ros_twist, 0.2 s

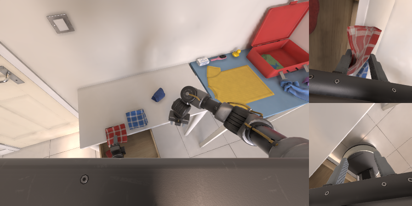R 426 -144 832, -2 -6 -100, -25 -97 7, 60. L 341 237 776, 87 27 -42, 41 12 91, 40. Base. Head 0 60. Camera 117 0 1625, 50 0 -87, 0 -100 0

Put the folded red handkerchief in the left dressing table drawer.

right_twist: {linear: {x: 0.000, y: 0.000, z: 0.000}, angular: {x: 0.00, y: 0.00, z: 0.00}}
right_gripper: {position: 0.060}
left_twist: {linear: {x: -0.003, y: 0.000, z: -0.018}, angular: {x: 0.00, y: -0.04, z: 0.00}}
left_gripper: {position: 0.024}
cmd_vel: {linear: {x: 0.000, y: 0.000}, angular: {z: 0.00}}
head: {pan: 0.00, tilt: 0.00}
